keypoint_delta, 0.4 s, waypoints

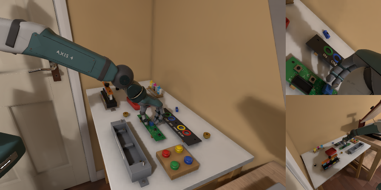R 35 371 533, 0 100 0, 94 0 34, 24, tips 15 27 124, 23 66 125, 6 66 125. Base. Camera 1263, 0 43 90, 100 0 0

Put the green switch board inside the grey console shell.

R500500500511500504488500496t500507500i500493500m500492500 B500500500
